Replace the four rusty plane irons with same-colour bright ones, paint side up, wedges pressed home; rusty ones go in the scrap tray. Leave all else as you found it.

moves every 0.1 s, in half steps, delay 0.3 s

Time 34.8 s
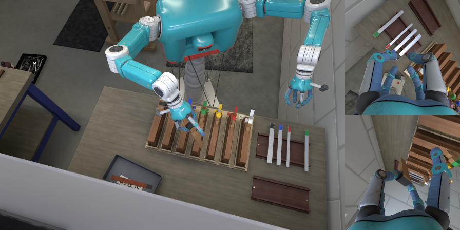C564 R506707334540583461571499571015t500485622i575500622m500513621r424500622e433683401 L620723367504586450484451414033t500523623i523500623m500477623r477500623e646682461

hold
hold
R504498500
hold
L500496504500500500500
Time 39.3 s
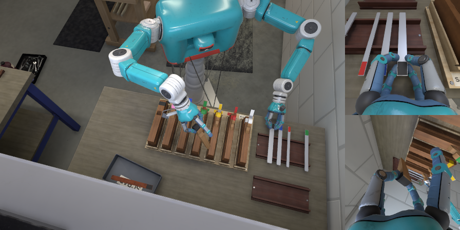C564 R509707333540583462570499572015t500485622i575500622m500513621r424500622e435683399 L608777359478554419422441481016t500514624i516500624m500484624r484500624e653719462

L501488504494500502500t500481485i473500477m500527476r526500477
L501478502t500478482i469500472m500531471r530500472e505502507
L499468498t500476479i467500468m500532467r531500468e503494503
L499460496m500533466r531500468e501486497
L498454494m500532467e502470495
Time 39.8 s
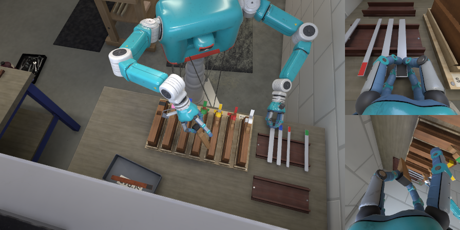C564 R510707333540583462570499572015t500485622i575500622m500513621r424500622e435683399 L608776360477547415423438487005t500509620i510500619m500491620r492500620e654728466

L497456491m500531468r530500470
L494456489
L497460492
L497458497i468500468m500531467r530500468
L491438499500498500500
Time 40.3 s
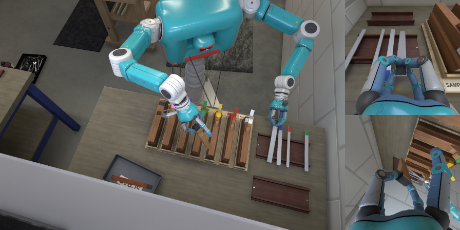C564 R509707333540583462570499572015t500485622i575500622m500513621r424500622e435683399 L608766358477546414423437487001t500508619i509500618m500493619r494500618e655724465

L480418503502494499500
L456412514504486500500e490450484
L437416525509480501500
L423418533509476501500
L421422535509474501500
